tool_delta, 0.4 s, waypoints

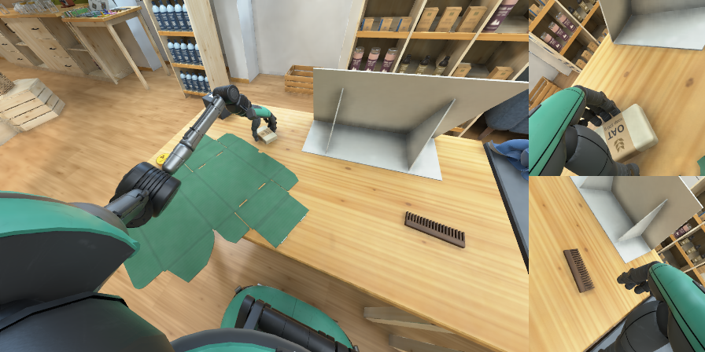R 454 307 36, 0 100 0, -13 0 99, 96, tips 15 -12 123, 21 106 124, 4 106 125, -13 107 122, -28 104 102. L -43 452 553, 1 100 0, -81 1 -59, 65, tips 15 -9 125, 21 -88 126, 4 -89 125, -12 -91 122, -28 -92 108. Base. Head 24 40. Camera 471, -8 79 60, 100 9 0

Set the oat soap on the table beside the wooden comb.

R500500500499501500500t500500500i500500500 L500500500500499499494t500499499i500505500m500508500r500509500l500509502 B500501500
